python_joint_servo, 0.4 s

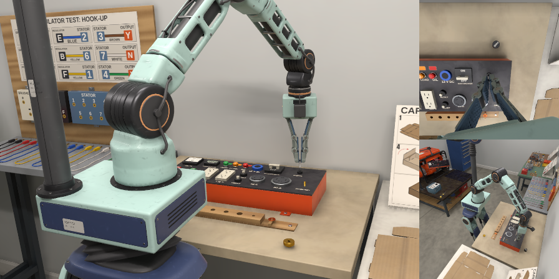R joints 20 43 0 89 0 48 -35, 548 -192 120, 0 0 -100, 26 -97 0, 5. Torso joints 417. Base. Camera -700 -516 560, 86 43 -28, 43 -90 -6
arm.servo_j([0.357, 0.755, 0.004, 1.556, -0.009, 0.833, -0.612])
arm.gripper.move(0.005)
torso.move(0.417)
base.move(0.000, 0.000, 0.000)

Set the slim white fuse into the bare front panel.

arm.servo_j([0.357, 0.774, 0.004, 1.558, -0.009, 0.810, -0.612])
arm.gripper.move(0.002)
